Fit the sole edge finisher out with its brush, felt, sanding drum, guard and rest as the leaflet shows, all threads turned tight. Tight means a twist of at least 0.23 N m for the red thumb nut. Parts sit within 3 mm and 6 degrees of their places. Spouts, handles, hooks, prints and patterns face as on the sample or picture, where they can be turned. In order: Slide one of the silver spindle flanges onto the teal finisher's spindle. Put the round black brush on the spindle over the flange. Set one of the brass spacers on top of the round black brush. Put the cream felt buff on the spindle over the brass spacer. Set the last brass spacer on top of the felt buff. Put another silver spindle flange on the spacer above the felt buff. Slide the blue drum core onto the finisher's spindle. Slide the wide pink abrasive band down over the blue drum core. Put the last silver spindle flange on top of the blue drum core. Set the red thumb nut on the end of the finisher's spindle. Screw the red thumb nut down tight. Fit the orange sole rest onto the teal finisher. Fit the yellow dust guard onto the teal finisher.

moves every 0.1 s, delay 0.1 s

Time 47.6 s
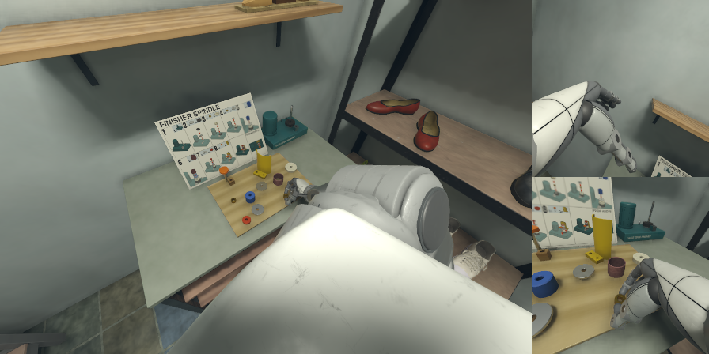C550 R521666359453588504509500600007t517534622i518568623m507547574r489544565e594626261 L392530279510543590595522479104t509510633i525388635m506387635r489387631e360570187 E447550

R503475517500501500500
R504475531500503500500e499505533
R504479542500504501500e496507541
R505483546500505500500e495506545
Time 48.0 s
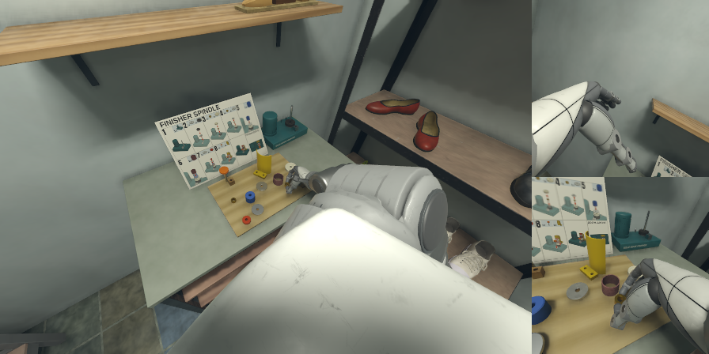C550 R523656372453588506512500599007t517534622i518568623m507547574r489544565e594627274 L392531279510543590595522479104t509510633i525388635m506387635r489387631e360570187 E447550

R506484548500505500500e495504546
R506483548500504500500e494501546
R506483547501504500500e493499544
R506483547501505500500e491498543
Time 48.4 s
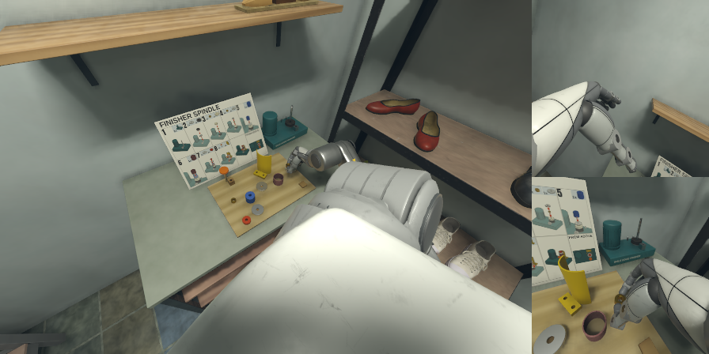C550 R525649393453588508518501598007t517534622i518568623m507547574r489544565e592627294 L392530279510543590595522479104t509510633i525388635m506387635r489387631e360570187 E447550

R506484547501505499500t500504499i501496499m500501499e490496543
R505484547501505499500t500505499i501495499m500501498r500501499e489494542
R506483547501505500500t500505499m500501497r500501498e489492541
R506483546501505500500t500506499i501494498m500500497r500501498e488490540
